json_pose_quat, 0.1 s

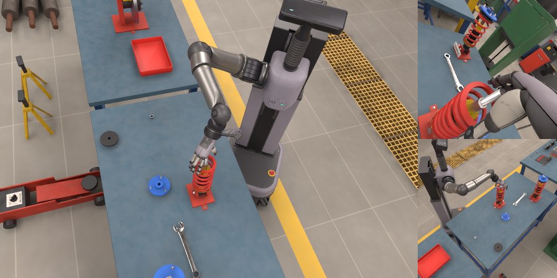R 561 -205 282, 8 12 -99, 92 -39 2, 81, tips 13 -16 101, 18 91 103, 3 95 103, -11 95 100. Base. Camera 1152 -117 1349, -54 -9 -83, -29 95 9
{"arm": {"position": [0.561, -0.205, 0.282], "rotation": [0.029, -0.832, -0.550, -0.065], "gripper": 0.081, "thumb": [0.013, -0.016, 0.101], "index": [0.018, 0.091, 0.103], "middle": [0.003, 0.095, 0.103], "ring": [-0.011, 0.095, 0.100]}, "base": [0.000, 0.000, 0.000]}

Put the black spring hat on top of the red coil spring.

{"arm": {"position": [0.561, -0.205, 0.303], "index": [0.018, 0.094, 0.101], "middle": [0.003, 0.095, 0.102], "ring": [-0.011, 0.095, 0.099]}}
